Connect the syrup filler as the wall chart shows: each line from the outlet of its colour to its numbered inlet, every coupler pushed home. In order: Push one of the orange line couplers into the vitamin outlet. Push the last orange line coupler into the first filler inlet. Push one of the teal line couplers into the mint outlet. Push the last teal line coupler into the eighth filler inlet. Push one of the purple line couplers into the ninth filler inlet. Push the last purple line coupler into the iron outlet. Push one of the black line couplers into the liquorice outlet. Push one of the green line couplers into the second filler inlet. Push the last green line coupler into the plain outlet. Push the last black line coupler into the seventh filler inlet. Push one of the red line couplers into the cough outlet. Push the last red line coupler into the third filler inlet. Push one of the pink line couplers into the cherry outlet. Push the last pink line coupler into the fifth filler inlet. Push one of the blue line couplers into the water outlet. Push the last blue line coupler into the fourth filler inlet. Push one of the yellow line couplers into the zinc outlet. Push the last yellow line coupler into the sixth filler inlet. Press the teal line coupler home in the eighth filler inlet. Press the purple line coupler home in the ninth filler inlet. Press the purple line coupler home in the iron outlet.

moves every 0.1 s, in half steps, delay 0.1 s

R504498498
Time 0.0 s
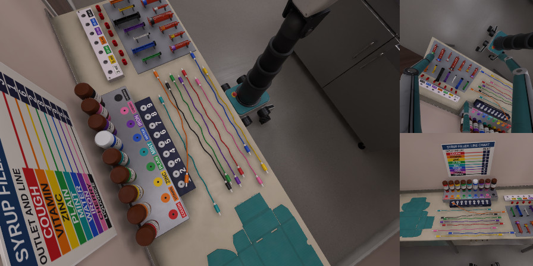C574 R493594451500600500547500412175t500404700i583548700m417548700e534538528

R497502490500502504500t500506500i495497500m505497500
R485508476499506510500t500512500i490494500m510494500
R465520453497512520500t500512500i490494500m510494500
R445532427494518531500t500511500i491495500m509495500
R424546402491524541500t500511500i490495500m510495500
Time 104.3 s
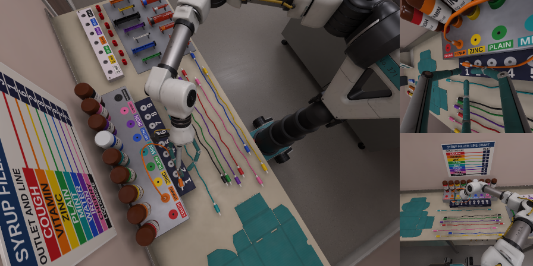C574 R494671263506577436506564577028t500480700i517510699m482510700e519606393

R486512496486464521500
R495506496492482511500
hold
hold
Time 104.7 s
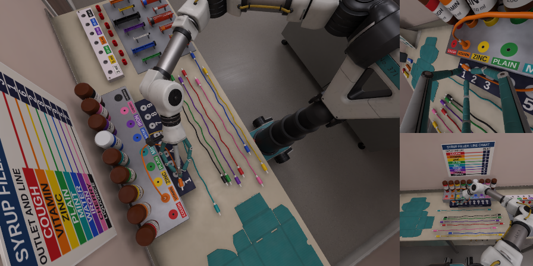C574 R492674262511573432484568571028t500480700i517510699m482510700e520611392

hold
hold
R504498491
R506500481
R509506466503498501500
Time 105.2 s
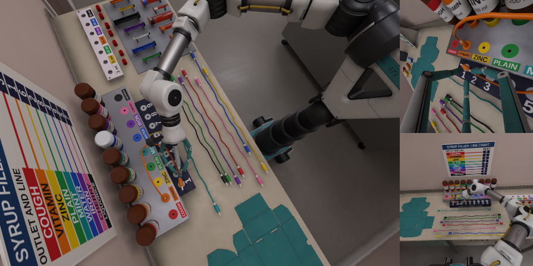C574 R492674261511573432483569571028t500480700i517510699m482510700e520611391

R510514456
R510522456
R509530461
R507532476
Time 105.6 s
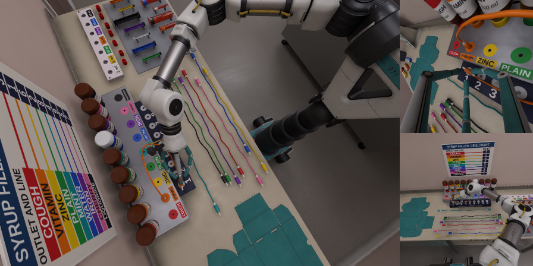C574 R493676255511573433483568571028t500480700i517510699m482510700e519612387

R504532486
R503526494
R504520498
hold
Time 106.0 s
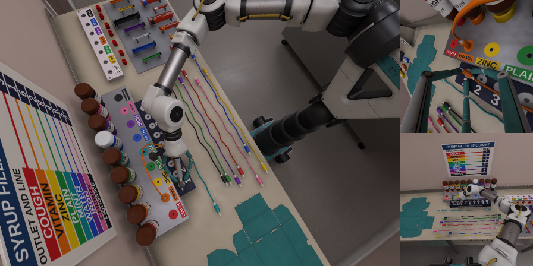C574 R494681253511573433483568571027t500480700i517509699m482510700e518615383

Ri502502501
hold
Rt500503500i499502501m503500500
Rt500506500i497500501m505499500
Ri496500501
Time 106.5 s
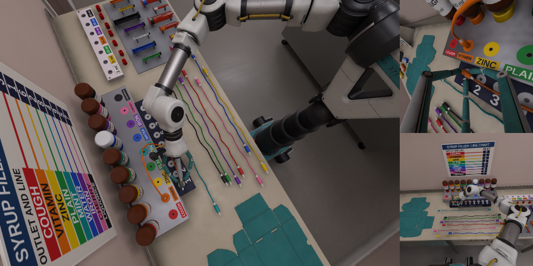C574 R493681253510573433482568571023t500481700i516507699m484508699e519615384

Rt500506500i496500500m504498500
Rt500506500i500502500m500501500
R504502498t500506500
Rt500504498i493498498m506498498
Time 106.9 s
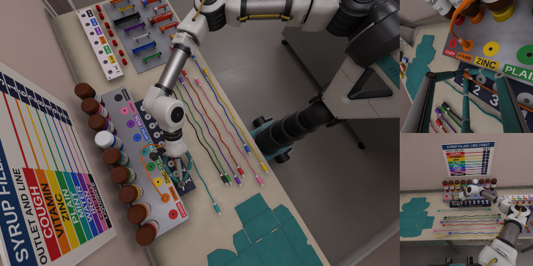C574 R494682253511573433482568571015t500487700i513506699m487506699e519615383

Rt500506497i489495497m511495497
Rt500505497i490495497
R503496501t500507498i489495497m511495497
R501490502t500508497i488495496m513494495
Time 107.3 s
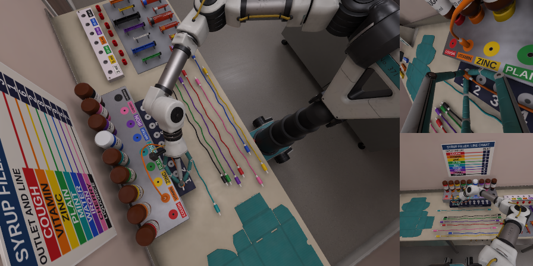C574 R494682253511573433482568571012t500489699i511505699m488506699e519615383

R502480504t500509497i487495495m514493495
R501470506i485495494m516492493
R502460508t500505499i486496495m515493494
R501454511t500504499
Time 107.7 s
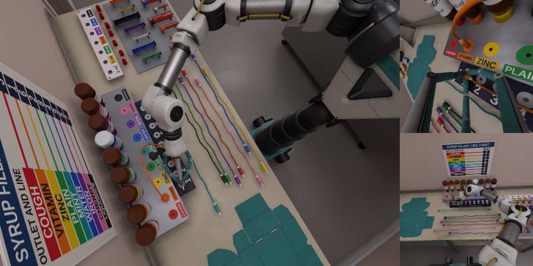C574 R493680254511573433483568571009t500492698i511504699m488506699e519614384

R503456510m515494495
R502462508
R503474505
hold
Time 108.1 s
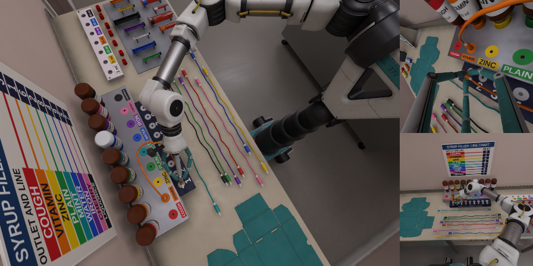C574 R493674255511573433483568571009t500492698i511504699m488506699e518611386

Ri486498495m516494494
hold
hold
R505494497503496510500i485497495m517495494
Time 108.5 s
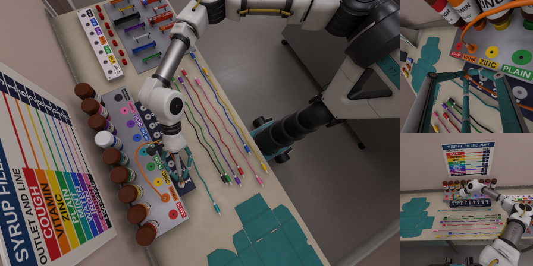C574 R493672256511573433483568571009t500492698i511505699m488506699e518611387

R510490497505490522500
R520482494511482542500
R529478491516472559500t500503499i485498495
R539476488526462577500
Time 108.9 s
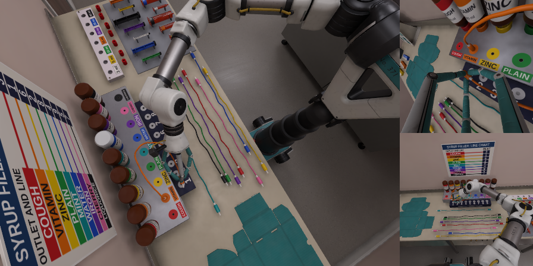C574 R494672255507576435474564572009t500492698i511505699m488506699e518608386

R544476485536452592500i484497495m518494493e479408452
R547482482547444600500t500505499i482496494m520493492e477400424
R547486482558438603500t500506498i480495493m522492491
R547490482568436600500t500507498i479495492m523492491
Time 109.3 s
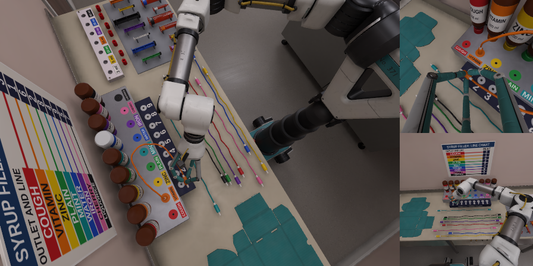C574 R499669254485583447435532569009t500492698i511505699m488506699e515596380

R546492480576438595500m522493491
R541494480581442586500t500506498m521493491
R535498481581446574500i480496493
R520504482575456559500t500505499e530446341
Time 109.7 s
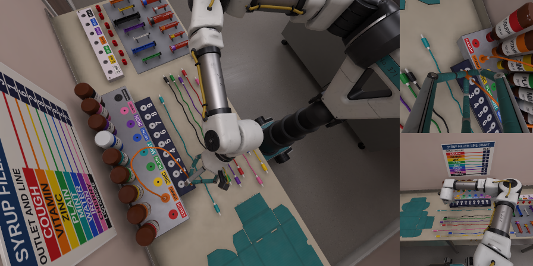C574 R504669253456584468414471542008t500493698i510505699m488506699e513582358

R503510485566466546500m522493492e533464367
R483514486548476531500t500502500i483497494m519495493e526478409
R468516488530486518500t499500500i485498495m516496494e515494449
R460512490i485497495e506502481
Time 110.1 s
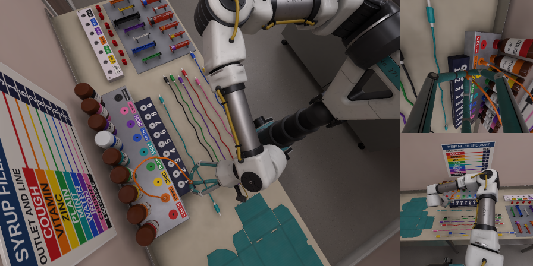C574 R503670251436576487423436504009t500493699i510506699m488507699e519575333

R460508494i484497494m518495493e499508498
R470504496m520494492e497508506
R482500496i484497495m519494493
Rm518495493
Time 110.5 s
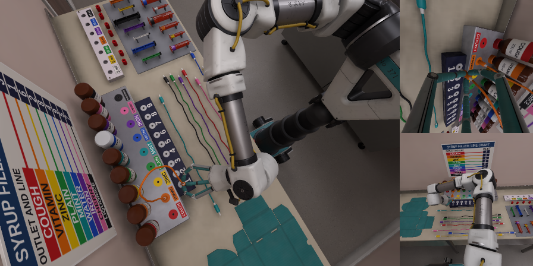C574 R497672250435575489424435500009t500492699i510506699m488506699e519575333

R498498496
Rm519495493
hold
hold
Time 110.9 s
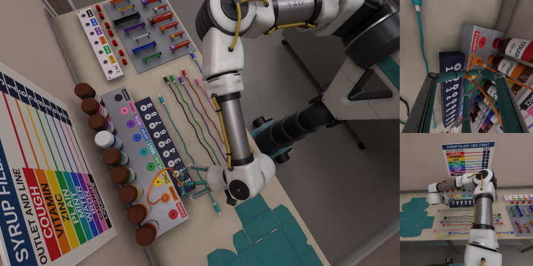C574 R496672250435575489424435500010t500492699i511506699m488506699e519576333

hold
hold
R503504501502498499500
R503512501
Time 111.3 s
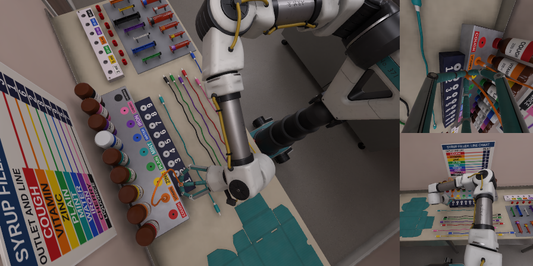C574 R496672250435575489424435500010t500492699i511506699m488506699e519576333

R501518502504496498500
R500520500503496496500
R502516499
R502514499
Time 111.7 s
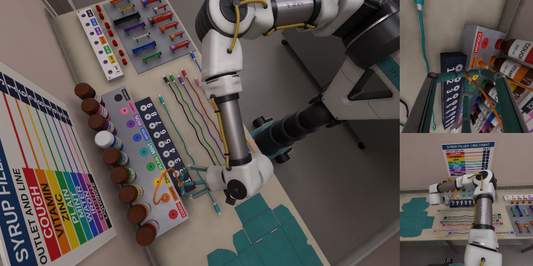C574 R496675250436576489423436498010t500492699i511506699m488506699e518577333

R504514500502500499500
R504514498i484497494
hold
R502504499
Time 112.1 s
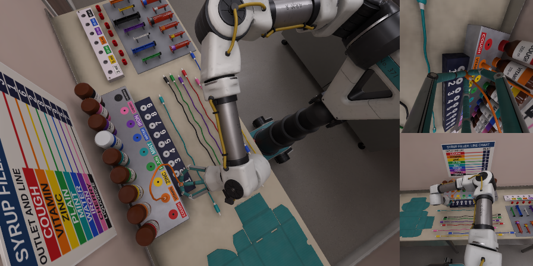C574 R496677250437577489423436497010t500492699i511506699m488506699e518579332

Rm518496494
hold
Rt500503499i482496494m519494493
Rt500504499i480495493m521493492
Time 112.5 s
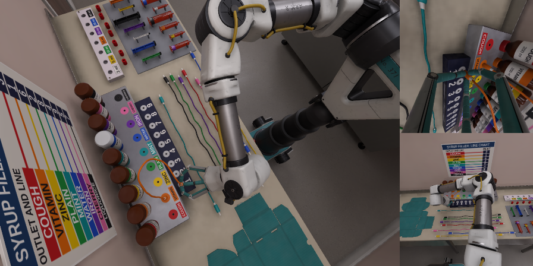C574 R496678250437577489423436497010t500492698i511506699m488507699e518579332

Rt500505498i478494492m523493491
Ri477494491m525491489
R502504499t499512496i470490487m532488485
R502510499t499509497i471491488m531489486
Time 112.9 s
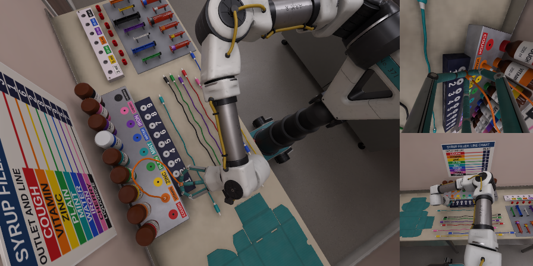C574 R496678250437577489423436497008t500494698i510506699m488507699e518579332

R502512499t499511496i468490486m533487484
R502510499t499509496i471489487m530488486
Rt500504498i486496495m514495495
R502500499t500499500i500500501m500500501
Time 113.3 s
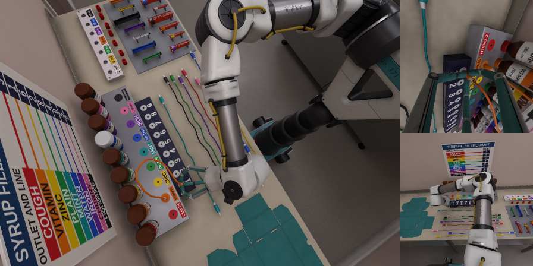C574 R496679250437577489423436497007t500495697i510506699m489508699e518580332

R497494499504496498500t500498501i501500500m499500500
R493486499508492493500t500498501i501500500m499500500
R488476499511488492500t500497500i501501499m499500499
R486470499512486489500t500496500i503502500m498502500
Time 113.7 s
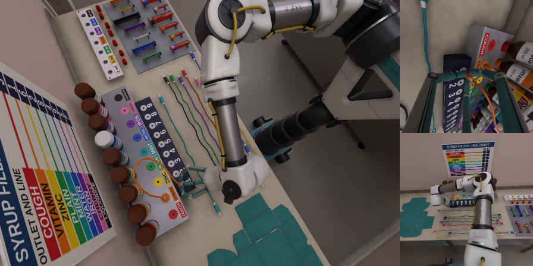C574 R495679250439578489422438494012t500492698i512506699m486508700e518579333

R488474499510488493500t500497500
Ri501501500m499501500
Rt500502499m501500500
Rt500498500m501499500
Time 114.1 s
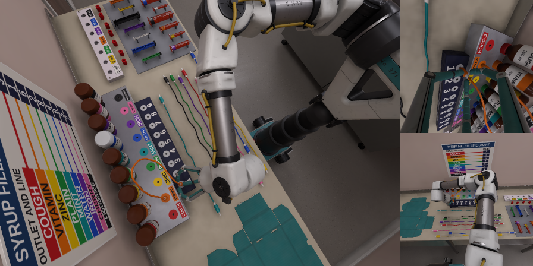C574 R494676250442581490420442487020t500486699i515508699m484510699e518577335

Ri496498500m504497500
hold
Rt500499500m504497500
Ri496498500m504497500
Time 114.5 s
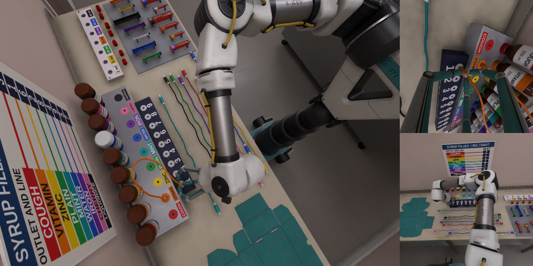C574 R494675250442581490420442486017t500483699i512507699m488507699e518577335

Rm504498500
Rt500499500i496498500m504498500
Ri496498500m504498500
Rm500499500
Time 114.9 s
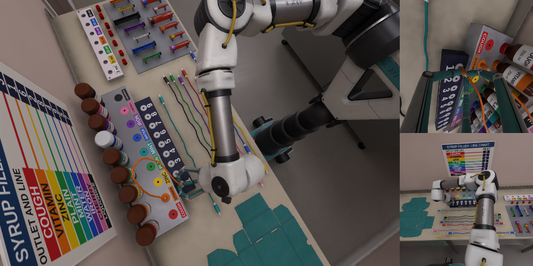C574 R494675250442581490420442486011t500482699i508505699m492505700e518577335

Rt500505499i494496497m507496497
Rt500513496i484490492m518490492
Rt500521493i475485487m527485486
Rt500521492i474485486m528484485
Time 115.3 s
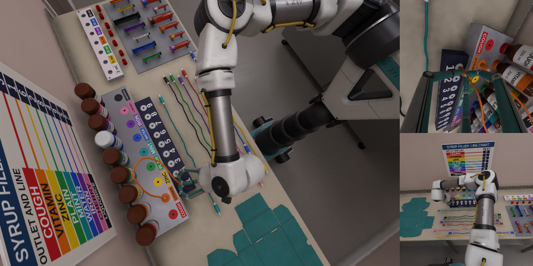C574 R494675250442581490420442486007t500485698i506503699m493503699e518577335

R504504498m527485486
R506510499
R506516499
R507524501
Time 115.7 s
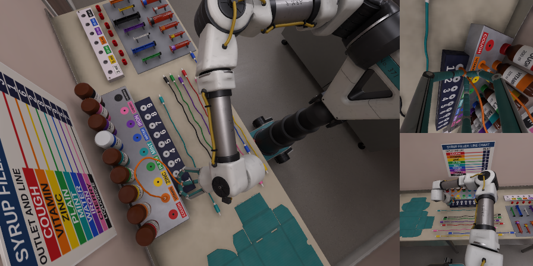C574 R494676250442581490420441486006t500487697i505504699m494505699e518577335

R507528501
R508530502
R508526502
R510520501
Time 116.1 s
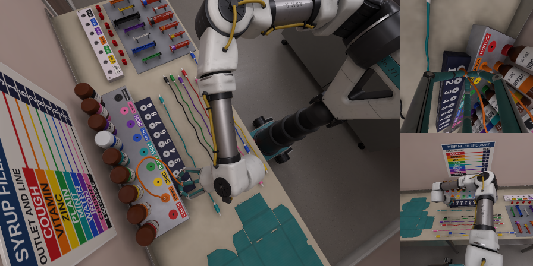C574 R495678250442580489421441487006t500489696i505507699m495507699e518578334

R510520501
R512518501
R509516500
R506514499
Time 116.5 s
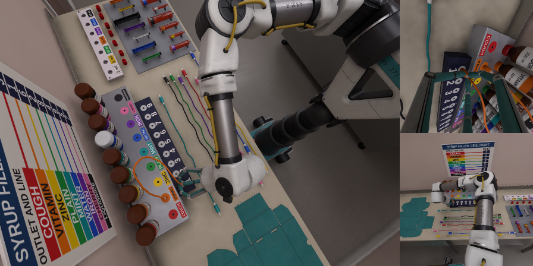C574 R495678250441580489421440487007t500491696i505509699m494509699e518578334

R504508500
R503502501
R503500501
R504498500
hold
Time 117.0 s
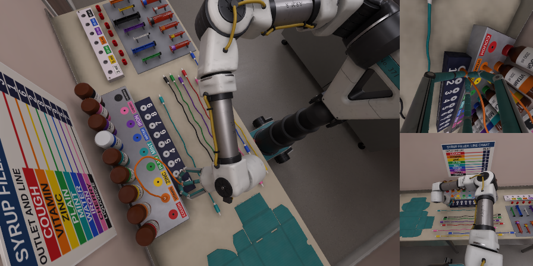C574 R495678250442581490421441486006t500491696i505508699m494508699e518578334

hold
R505498502
R505496502t500514495i476482487
Rt500509497i484487491m517486490
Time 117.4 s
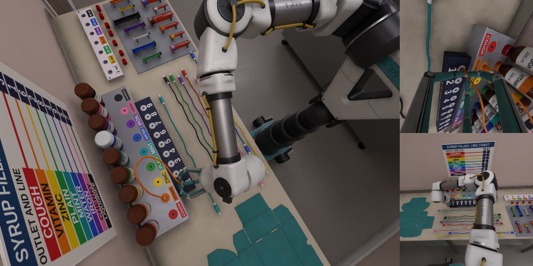C574 R495677250442581490420441486005t500490696i505506699m494507699e518578334

Rt500498501i500497498m501496497
Rt500492503i511504501m490503500
Rt500491503i513505501m488504501
Rt500492502i513505501m488505501
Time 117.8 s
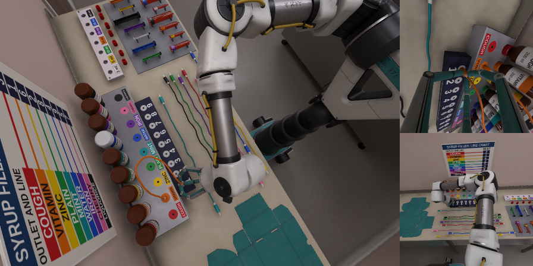C574 R495677250442581490420442486016t500484699i511507699m489507698e518578335

Rt500497500i505502500m495502500
Rt500500499i500501500m500501500
R504496498t500501500i498499500
R509492500m501500500
R519482501
